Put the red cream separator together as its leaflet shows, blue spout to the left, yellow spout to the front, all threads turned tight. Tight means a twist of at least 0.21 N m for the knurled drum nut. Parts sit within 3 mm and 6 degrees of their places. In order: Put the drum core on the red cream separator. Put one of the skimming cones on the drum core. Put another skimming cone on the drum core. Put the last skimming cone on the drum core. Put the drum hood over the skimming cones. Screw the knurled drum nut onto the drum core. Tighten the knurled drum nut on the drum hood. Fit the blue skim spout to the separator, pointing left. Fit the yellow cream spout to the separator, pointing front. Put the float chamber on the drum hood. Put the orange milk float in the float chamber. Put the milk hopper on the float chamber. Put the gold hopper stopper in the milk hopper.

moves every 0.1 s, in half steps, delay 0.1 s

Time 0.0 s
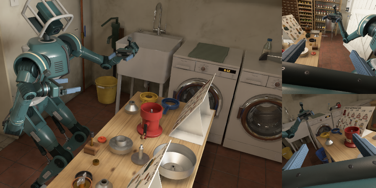C528 R430650549575511566566498425110e355707537 L475650647459507409410512542110e449690733

hold
R500494500 L500494500
R500480500e502480499 L500480500e500482500
R500466500e500464500 L500466500e500464500
R500460500e498458504 L498460501e498458501
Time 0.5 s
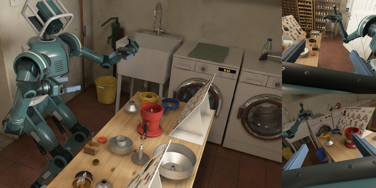C528 R430645549575511566566498425110e355703536 L475646647459507409410512542110e449686732

R500468500e498466504 L500468500e498466501
R500482500e500482503 L500482500e500480500
hold
hold
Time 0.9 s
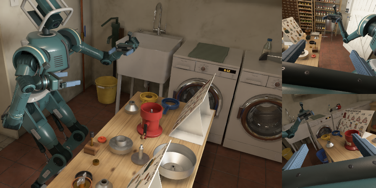C528 R430641549575511566566498425110e355698537 L475642647459507409410512542110e449682733

hold
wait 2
B503498502
B508493507
B515486512
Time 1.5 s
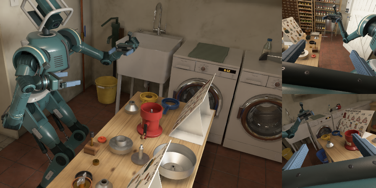C528 R431641549574511566567498425110e357698535 L475641647459507409410512541110e449682732

B522480517
B528475522
B533471526
B537468529
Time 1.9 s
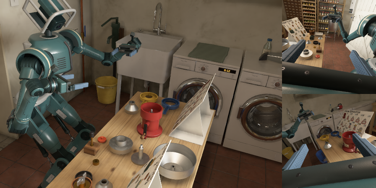C528 R444641542571511570571498429110e373698523 L483641642464507407408512536110e453682725

B539466530
B540466531
B540466531
B538467530
